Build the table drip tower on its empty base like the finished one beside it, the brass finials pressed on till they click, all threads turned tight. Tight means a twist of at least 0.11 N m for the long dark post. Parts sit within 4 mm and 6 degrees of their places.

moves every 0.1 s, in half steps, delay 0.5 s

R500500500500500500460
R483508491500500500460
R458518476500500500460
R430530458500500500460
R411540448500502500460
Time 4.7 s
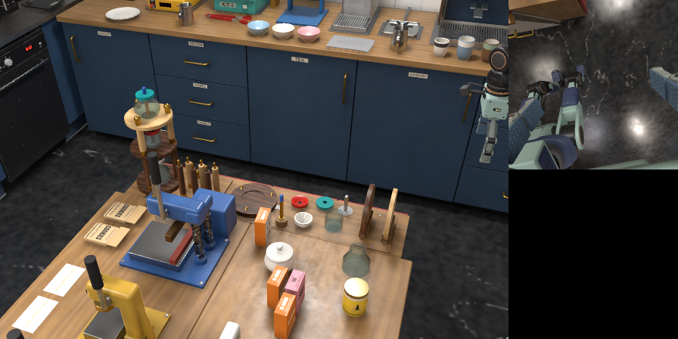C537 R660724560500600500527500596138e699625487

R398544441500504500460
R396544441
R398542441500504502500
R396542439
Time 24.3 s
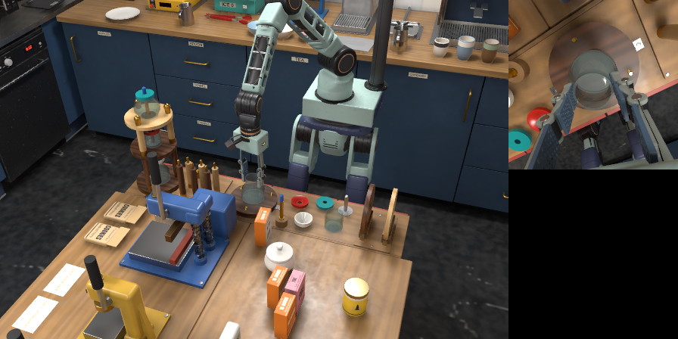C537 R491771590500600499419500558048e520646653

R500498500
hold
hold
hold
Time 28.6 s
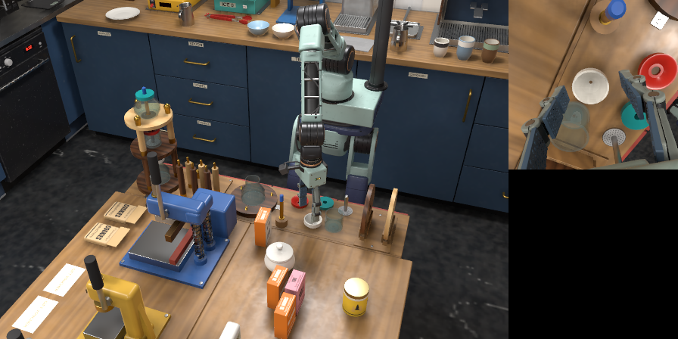C537 R536780561500600500467500594074e542653627

R500522500
R500540500
R500546500
R500542500
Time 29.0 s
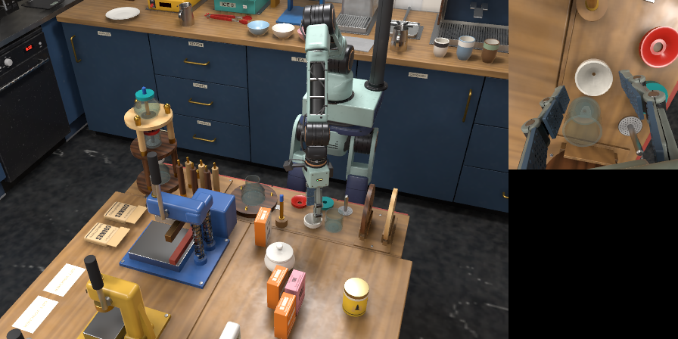C537 R539780560500600500484500599074e545652626

R500526502
hold
hold
R500498500500500500477
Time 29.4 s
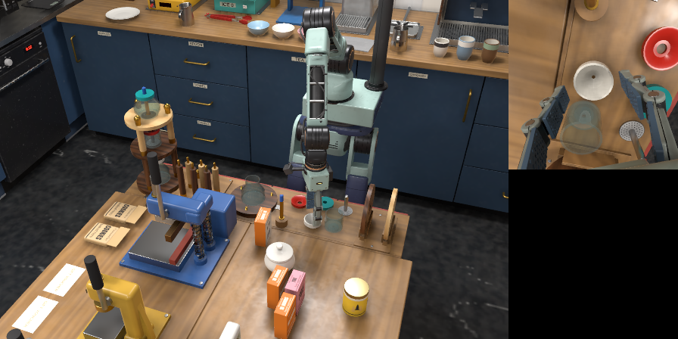C537 R539784560500600500484500599074e545655624

hold
hold
R500500500
hold
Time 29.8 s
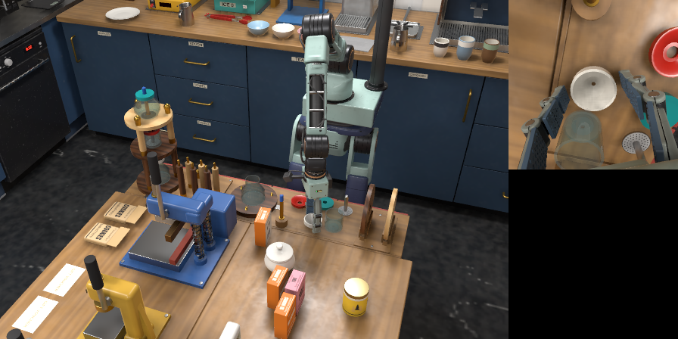C537 R539790560500600500484500599074e545658622

hold
R500500500500500500495
hold
hold
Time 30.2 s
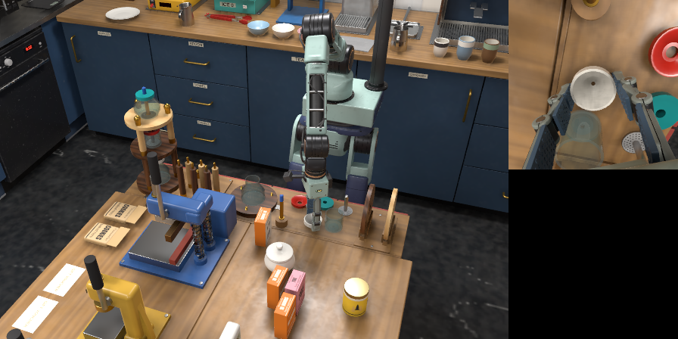C537 R539790560500600500484500599055e545658622

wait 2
R500490500e495494507
R498474502e493484515
R485448515
R469428531
R448424549
R433432558
R421442561
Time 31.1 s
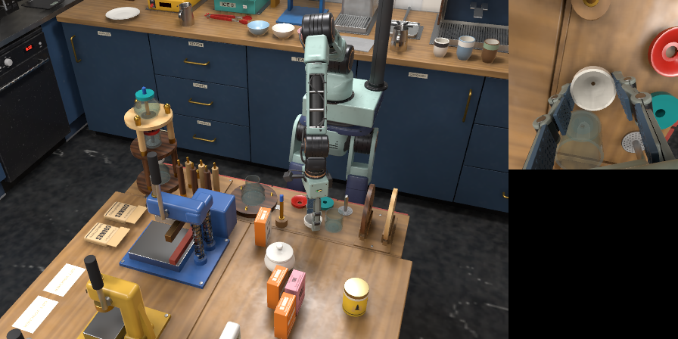C537 R539789560500600500484500599054e544657622

R413448562
R407458559
R402468553
R398478547
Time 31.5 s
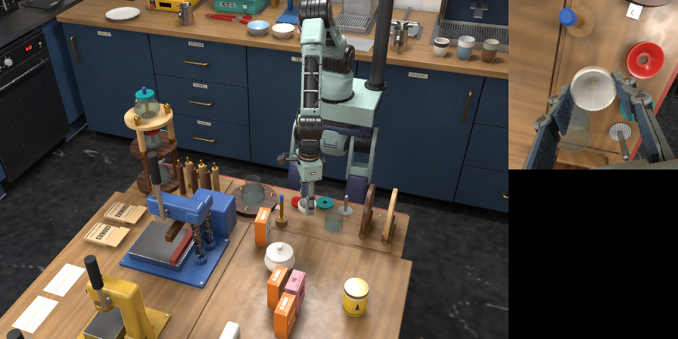C537 R533776566500600499484501599054e543648632

R401488541e462504528
R422504529e463512515
R447516517
R474514506
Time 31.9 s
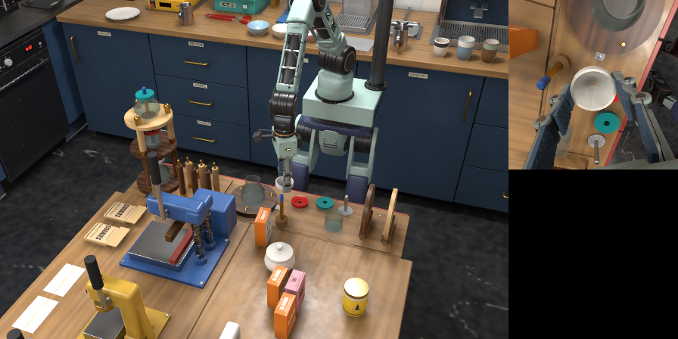C537 R514764580500600500484501599054e538640645

hold
hold
hold
R500500500
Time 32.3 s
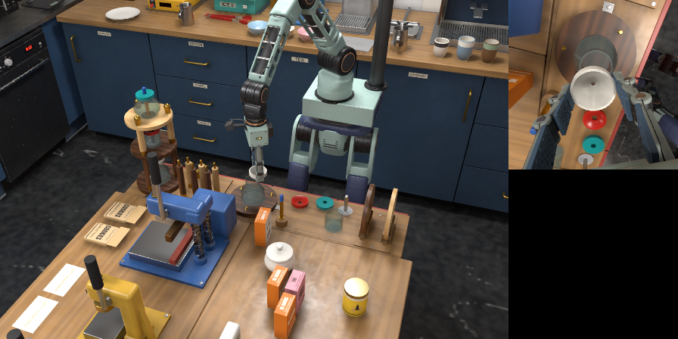C537 R494762589501600500484500599054e530641651

R500502500
R500506500
R500510500
R502510500
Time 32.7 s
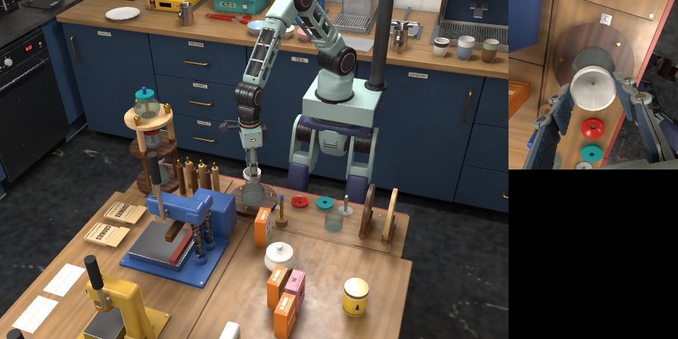C537 R491763590500600500484500599054e528642651

R502510500
R500510500498500502500
R500510500
R500510500500500500500
R500510500
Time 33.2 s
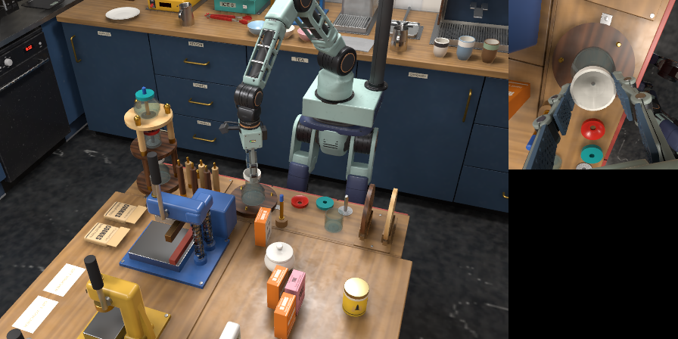C537 R491765590500600500484500599054e528643650

R500508500
R500500500
hold
hold
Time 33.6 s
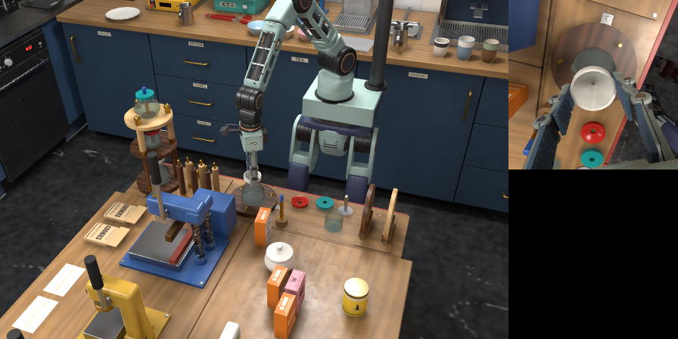C537 R491767590499600499484500599054e528643650

hold
hold
hold
R500500500500500500516
hold
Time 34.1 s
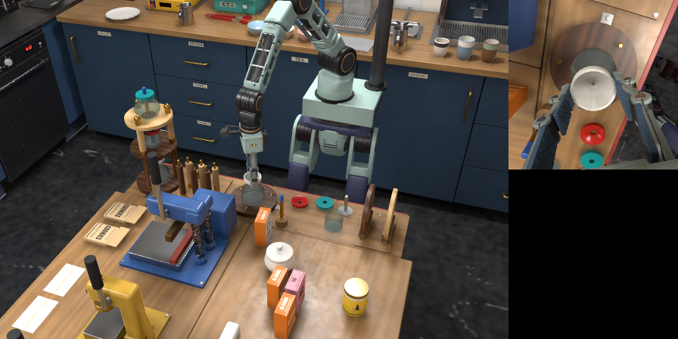C537 R491768590499600500484500599054e527644649

hold
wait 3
R500476500
R496448500
R476426500500494500500
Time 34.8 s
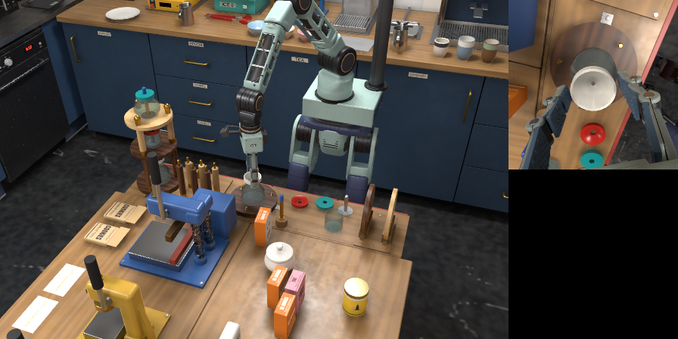C537 R491768590499600500484500599071e527644649

R449420497500488500466
R417424494500480500500
R397436493500476500500
R385454494502476500500
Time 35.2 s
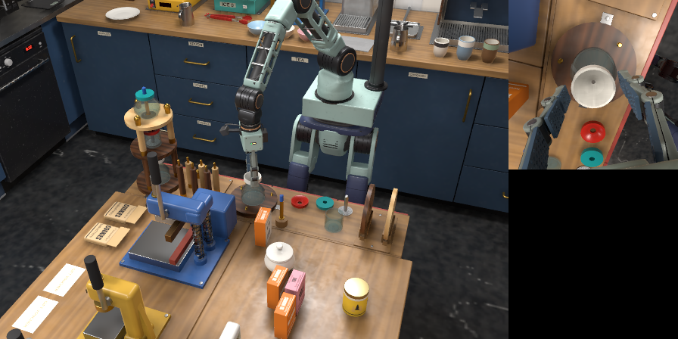C537 R491765590499600500484500599070e528643650

R385468494502478500500
R411490494500484500500
R439506496498490500500
R470510499
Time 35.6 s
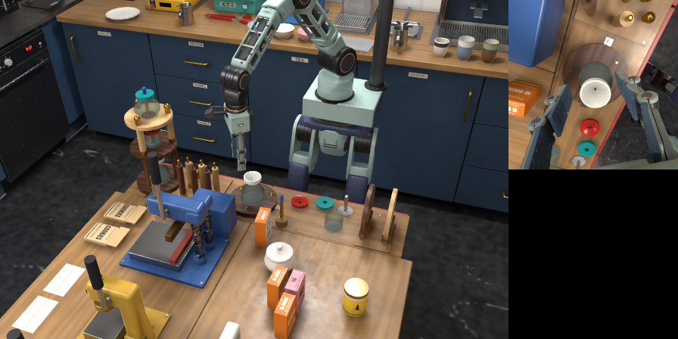C537 R478748589499600499473500596058e528641654

R490504499500500502500
hold
hold
R500528500
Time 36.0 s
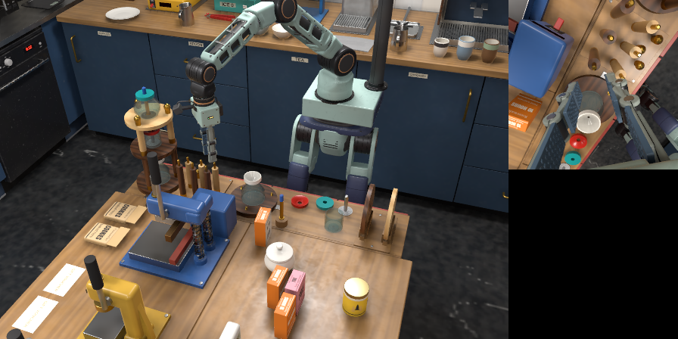C537 R457742588500600500460500591036e516651651

R500556500
R500572500e482520496
R498568500
R500564500
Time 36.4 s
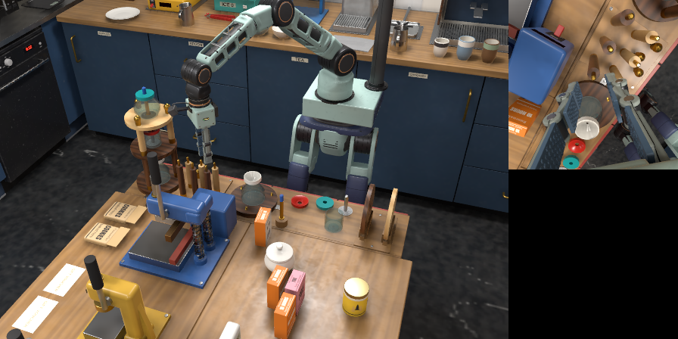C537 R455743588500600500459500591036e514653650

R502556498
R502534500
hold
hold
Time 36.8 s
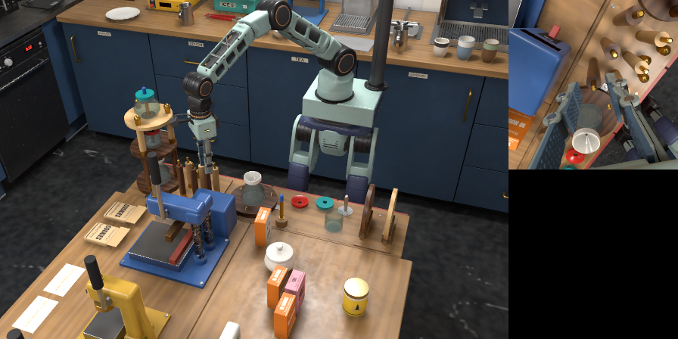C537 R455755588500600500459500591036e512656649

R500498500500500500476
hold
hold
hold
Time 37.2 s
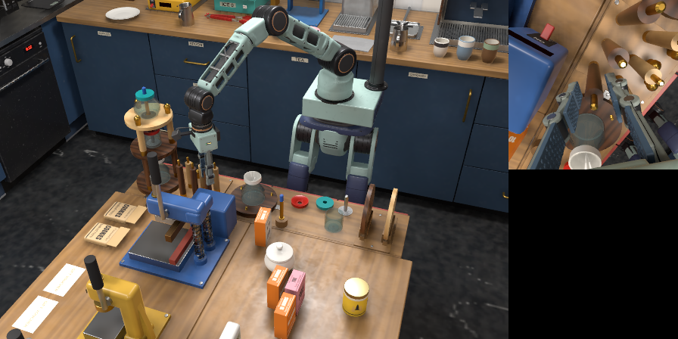C537 R455765588500600500459500591036e509660648

hold
hold
hold
R500500500500500500490
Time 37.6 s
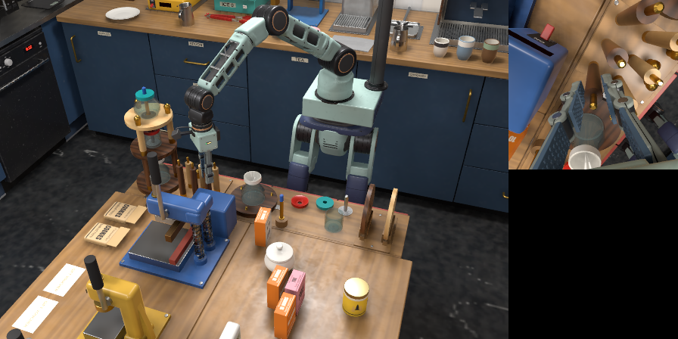C537 R455764588500600500459500591021e509660648

hold
hold
hold
hold
R500482500
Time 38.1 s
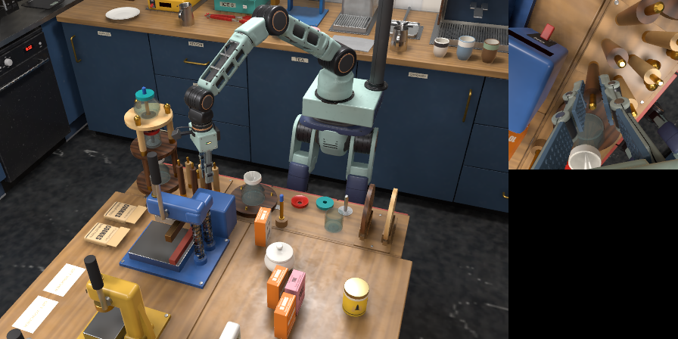C537 R455764588500600500459500591020e509660648

R500460500500494500500
R510444501500462500500
R522438504500428500500
R537436505500406500500
R551436507500396500500
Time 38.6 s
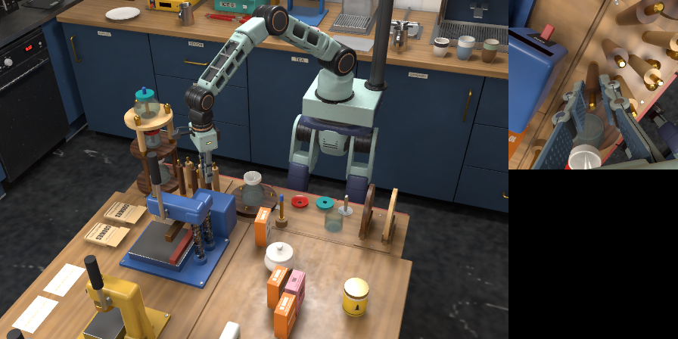C537 R455764588500600500459500591020e509660648

R561442508500392500500e520460540
R565446508502390500500e520464540
R567452508502390500500
R571456508502390498500
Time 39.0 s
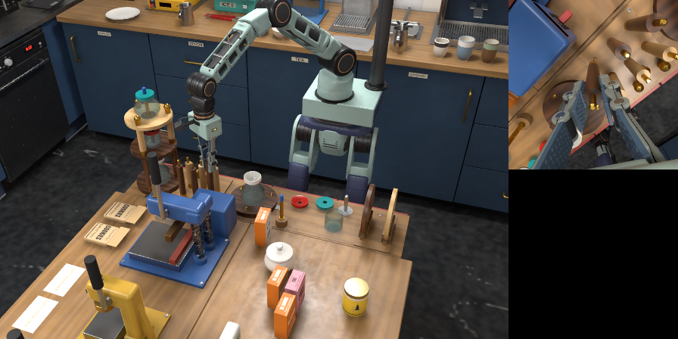C537 R458752589499600500429500571020e512655651

R577460509502390498500
R577466509500392500500
R577476507500394500500
R579488507502394498500e515486529
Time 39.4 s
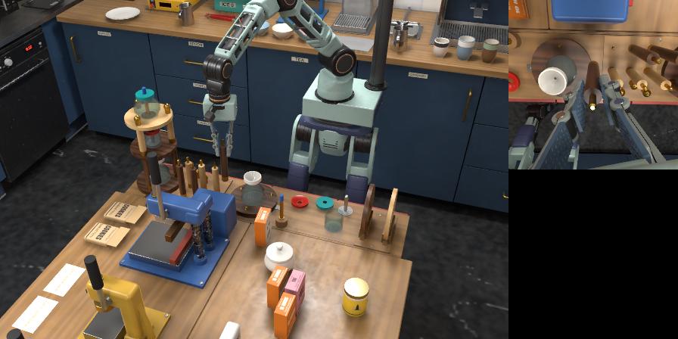C537 R471740590499600500400499497020e517646660

R577512507502392498500e502494524
R569534506502392498500e491502517
R550556501500392498500e470514507
R532572499500392500500e454528500
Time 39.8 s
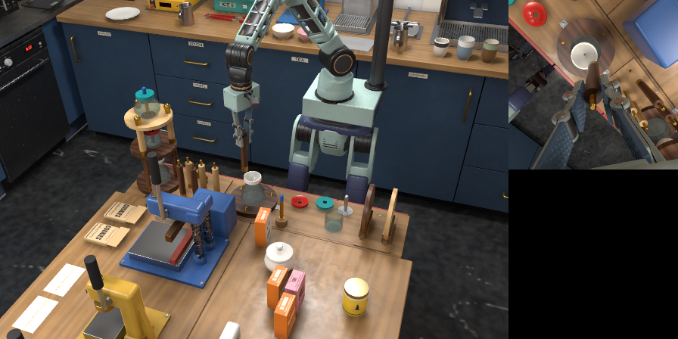C537 R488732592499600500435499424020e523638668

R518580500500394498500
R510578499500398498500
R504562500498418500500
R502546500498440500500
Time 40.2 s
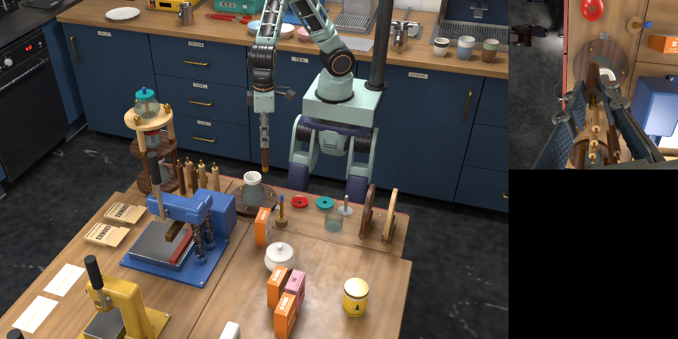C537 R504736593500600501510501401020e525636672

R500524500500468500500
hold
hold
R500498502
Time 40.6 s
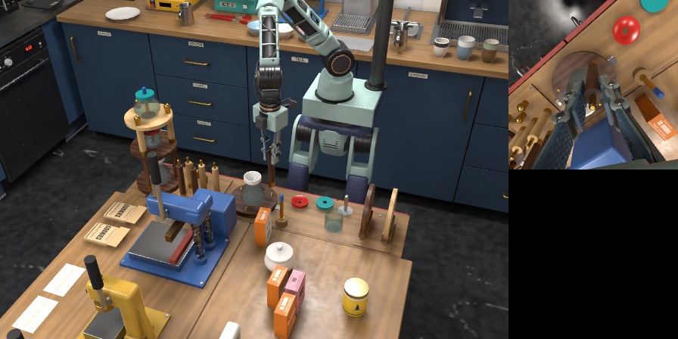C537 R507753593500600501577501436020e514644672

hold
R500502500
R500506502500500502500
R500508502
